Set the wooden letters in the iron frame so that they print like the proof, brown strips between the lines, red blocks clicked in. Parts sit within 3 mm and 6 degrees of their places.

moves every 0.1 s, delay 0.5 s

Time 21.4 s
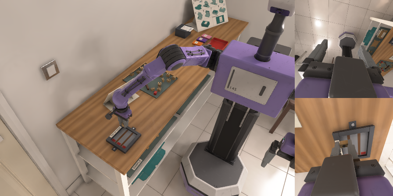C545 R464745442500600500582500442024e524630442 L592643321500600500417500556094e655603375

R500508501
R500504501
R500502502
R500500503
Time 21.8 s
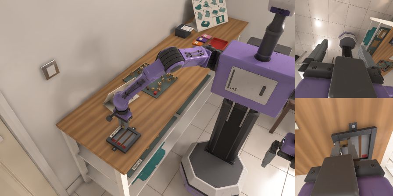C545 R464749442500600500582500442024e522633441 L592644321500600500417500556094e655603375

hold
hold
hold
R500500500500500500510
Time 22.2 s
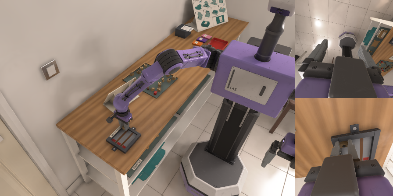C545 R464752443500600500582500442024e521635442 L592644321500600500417500556094e655603375

R500500500500500500503
hold
hold
R500496499
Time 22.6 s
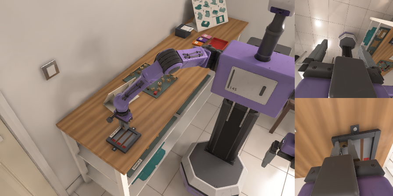C545 R464752443500600500582500442024e521635442 L593644321500600500417500556094e655603375

R501489500e505495497
R501476501
R502466504500499500500
R506462513500495500500
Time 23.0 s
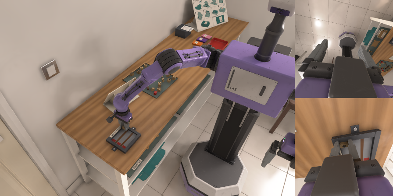C545 R464752443500600500582500442027e521635442 L592643321500600500417500556094e655603375

R510464525500490500504
R517467542500483499500
R522471555500478499500
R527474566500475499500
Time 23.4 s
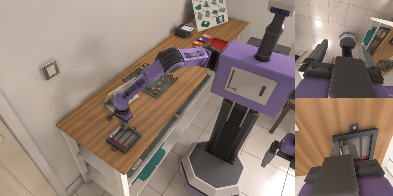C545 R464748443500600500582500442027e522633441 L592644321500600500417500556094e655603375

R530477572500473500500
R531480575501472500500
R532484576501471500500
R532489576501471499500
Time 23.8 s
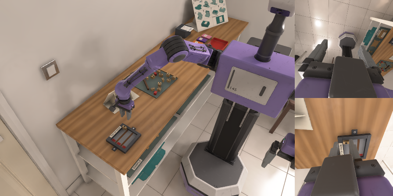C545 R468736453500600500589500453031e526622445 L593644321500600500417500556094e655603375

R532493577501471499500
R532498578501471499500
R533502578500471500500e502492552
R533507578500471500500e497499544
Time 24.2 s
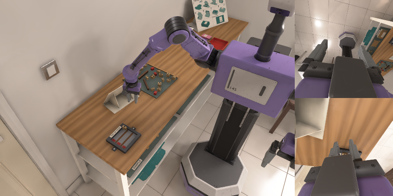C545 R477728476499600500598500483031e528609460 L592643321500600500417500556094e655603375

R532511577501471500500e492506537
R532515577501471500500e488513535
R531519576502471500500e485518536
R530523576501472500500e482524538
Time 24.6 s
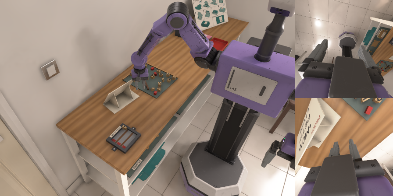C545 R488725502500600500599500516031e530601478 L592644321500600500417500556094e655603375

R529527573502472500500e479530538
R526534565501475500500e477537537
R522538554502479500500e478541533
R515532538502486500500e483534524
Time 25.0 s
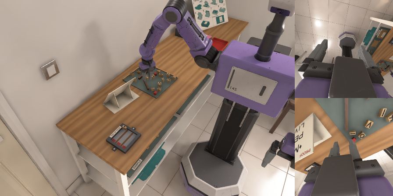C545 R498729527500600499588501548031e528602493 L593644321500600500417500556094e655603375

R509520524502491500500e489523513
hold
R502503505
hold
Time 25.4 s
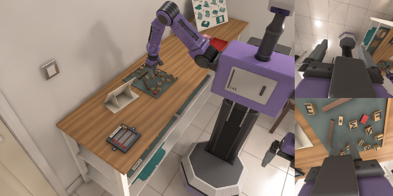C545 R508739550500600499569501572031e522611506 L593643321500600500417500556094e655603375

R500500501
hold
hold
hold
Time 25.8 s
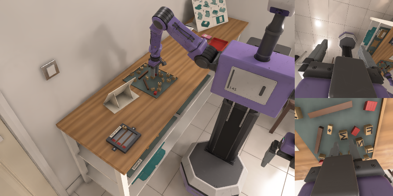C545 R511746558500600500561500579031e517620512 L592643321500600500417500556094e655603375

R500503500
R500507500e495507501
R500514500e491513501
R500518500e489517500
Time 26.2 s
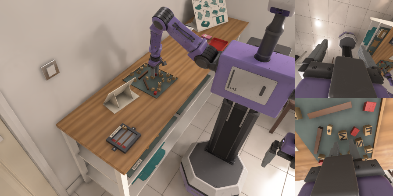C545 R511746558500600500561500579031e517620512 L592643321500600500417500556094e655603375

R499516501e491516500
R500511500e494512500
R500505500e497506500
Re498503500
hold
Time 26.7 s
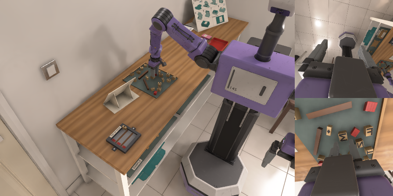C545 R511748558500600500561500579031e516622512 L593643321500600500417500556094e655603375

R500500500
hold
R500500500500500500487
hold
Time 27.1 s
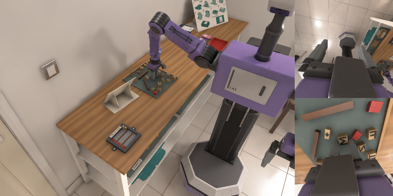C545 R510752558500600500561500579031e513627512 L592643321500600500417500556094e655603375

hold
hold
hold
hold
